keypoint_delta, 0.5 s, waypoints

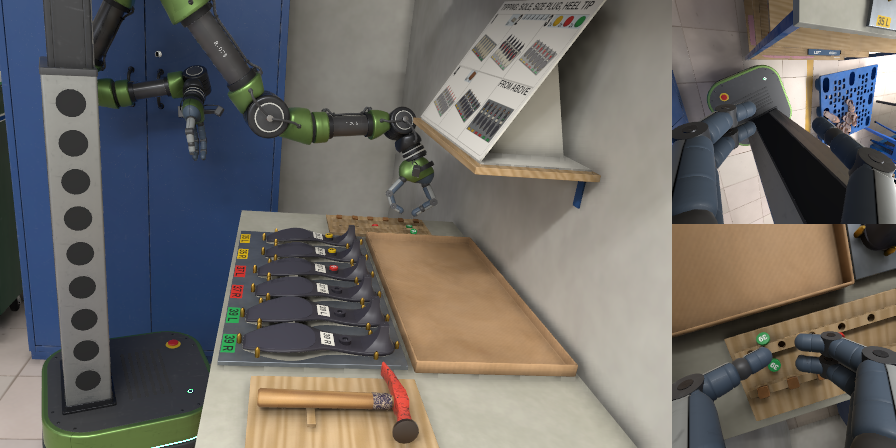R 224 463 1423, -13 96 -25, -99 -11 10, 21, tips 0 -20 130, 12 18 131, -12 18 131. L -360 389 1601, 15 91 -39, -4 -39 -92, 58, tips 0 39 146, 12 -37 147, -12 -37 147. Base. Camera 1321, 3 33 94, 100 -9 0

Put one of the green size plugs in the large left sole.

R514528527503499499503498492t500500501i500500500m500500500 L500500500500502504499498495t500500500i500499500m500500500 B500500500
